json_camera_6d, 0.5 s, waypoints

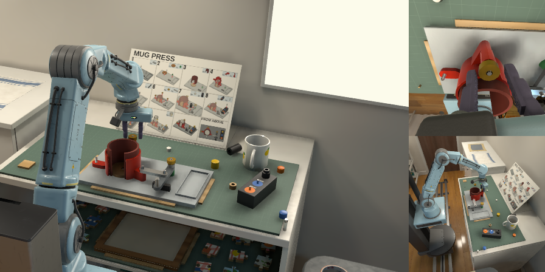R -243 -6 1685, -5 89 46, 100 6 0, 35. Base. Camera 1762, 5 -89 -46
{"arm": {"position": [-0.243, -0.006, 1.685], "rotation": [0.033, -0.459, 0.888, 0.998, 0.062, -0.005], "gripper": 0.035}, "base": [0.000, 0.000, 0.000]}

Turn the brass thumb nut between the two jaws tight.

{"arm": {"position": [-0.238, -0.002, 1.678], "rotation": [-0.537, -0.410, 0.737, 0.842, -0.209, 0.498], "gripper": 0.036}, "base": [0.000, 0.000, 0.000]}
